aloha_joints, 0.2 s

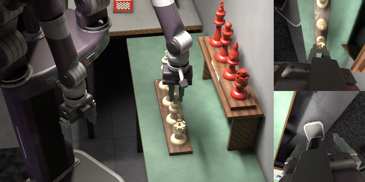R joints -8 12 27 127 0 13 8, 315 -152 202, 0 0 -100, 0 -100 0, 94. L joints -5 36 12 101 0 31 131, 463 157 200, 0 0 -100, 81 59 0, 21. Torso joints 804. Base. Camera 1049 -726 1163, -49 57 -66, 77 64 -2
[-0.081, 0.620, 0.211, 1.765, -0.002, 0.545, 2.284, 0.22, -0.144, 0.217, 0.477, 2.223, -0.003, 0.224, 0.146, 1.00, 0.804, 0.000, 0.000, 0.000]

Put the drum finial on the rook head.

[-0.111, 0.726, 0.206, 1.659, -0.004, 0.544, 2.640, 0.16, -0.144, 0.217, 0.477, 2.223, -0.001, 0.225, 0.144, 1.00, 0.804, 0.000, 0.000, 0.000]
